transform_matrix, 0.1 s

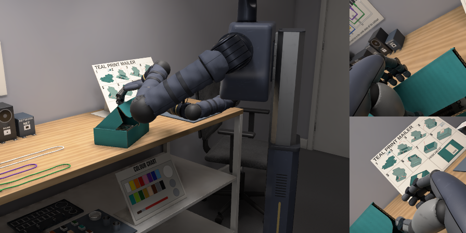R 484 -131 987, 96 25 -11, 26 -95 15, 28, tips 15 26 124, 22 69 125, 4 69 125, -12 68 122, -28 70 109. L 523 -6 1008, 24 -1 -97, -97 2 -24, 63, tips 15 -8 124, 21 -86 125, 4 -86 125, -13 -85 122, -28 -88 109. Base. Camera -120 1450 1418, 28 -92 -28, -96 -29 -1
right matrix: 0.068 0.263 0.962 0.484 0.175 -0.953 0.248 -0.131 0.982 0.151 -0.111 0.987; gripper: 0.028; thumb: 0.015 0.026 0.124; index: 0.022 0.069 0.125; middle: 0.004 0.069 0.125; ring: -0.012 0.068 0.122; little: -0.028 0.070 0.109
left matrix: -0.023 -0.971 0.238 0.523 -1.000 0.022 -0.007 -0.006 0.001 -0.238 -0.971 1.008; gripper: 0.063; thumb: 0.015 -0.008 0.124; index: 0.021 -0.086 0.125; middle: 0.004 -0.086 0.125; ring: -0.013 -0.085 0.122; little: -0.028 -0.088 0.109
base: 0.000 0.000 0.000

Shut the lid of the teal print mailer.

right matrix: 0.088 0.286 0.954 0.475 0.208 -0.942 0.264 -0.178 0.974 0.175 -0.142 0.991; gripper: 0.029; index: 0.021 0.068 0.125; middle: 0.004 0.068 0.125; little: -0.028 0.071 0.109
left matrix: -0.020 -0.973 0.231 0.532 -1.000 0.021 -0.002 -0.006 -0.003 -0.231 -0.973 0.990; gripper: 0.062; thumb: 0.014 -0.008 0.124; middle: 0.004 -0.085 0.125; ring: -0.013 -0.086 0.122; little: -0.027 -0.088 0.109
